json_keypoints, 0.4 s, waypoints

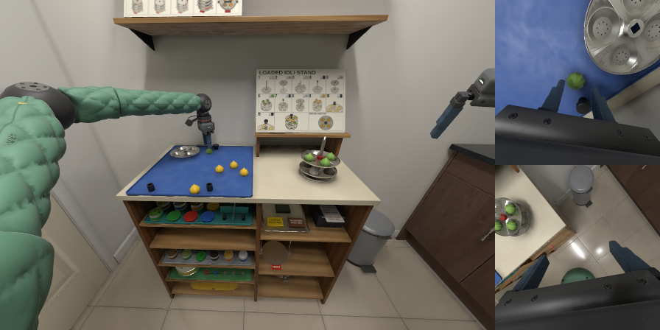R 571 -360 281, 33 -9 -94, -26 -97 0, 110. L 902 422 57, 0 0 -100, 70 72 0, 46. Base. Camera 149 21 397, 85 20 -49, 23 -97 0
{"right": {"points": [531.9, -349.4, 394.0, 587.7, -297.0, 281.0, 554.3, -422.7, 281.0]}, "left": {"points": [901.4, 422.5, 176.8, 924.5, 445.7, 56.8, 878.7, 398.7, 56.8]}, "base": [0.0, 0.0, 0.000]}

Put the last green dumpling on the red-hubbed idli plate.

{"left": {"points": [900.8, 418.6, 142.1, 924.6, 441.1, 22.1, 877.2, 395.7, 22.1]}}
